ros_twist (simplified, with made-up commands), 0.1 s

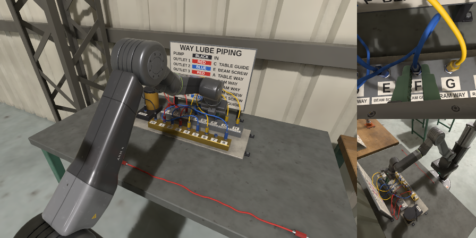R 815 -71 878, 56 4 -83, 6 -100 0, 13. Base. Camera 27 -307 1356, 74 42 -53, 49 -87 0

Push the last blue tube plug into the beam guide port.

twist: {linear: {x: 0.000, y: 0.001, z: -0.020}, angular: {x: 0.00, y: 0.00, z: 0.00}}
gripper: {position: 0.000}
cmd_vel: {linear: {x: 0.000, y: 0.000}, angular: {z: 0.00}}
